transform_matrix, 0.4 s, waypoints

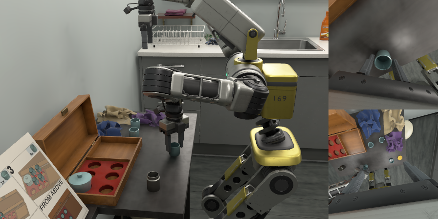R 439 -157 1181, 0 0 -100, 0 -100 0, 110. L 307 61 816, 0 0 -100, -71 -70 0, 50. Base. Camera 178 1212 1452, 13 -91 -38, -99 -13 -3
right matrix: 1.000 -0.001 0.000 0.439 -0.001 -1.000 0.000 -0.157 0.000 0.000 -1.000 1.181; gripper: 0.110
left matrix: 0.703 -0.711 0.001 0.307 -0.711 -0.703 0.000 0.061 0.000 0.000 -1.000 0.816; gripper: 0.050
base: 0.000 0.000 0.000

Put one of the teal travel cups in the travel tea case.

left matrix: 0.704 -0.711 0.000 0.307 -0.711 -0.704 -0.001 0.061 0.000 0.001 -1.000 0.816; gripper: 0.042
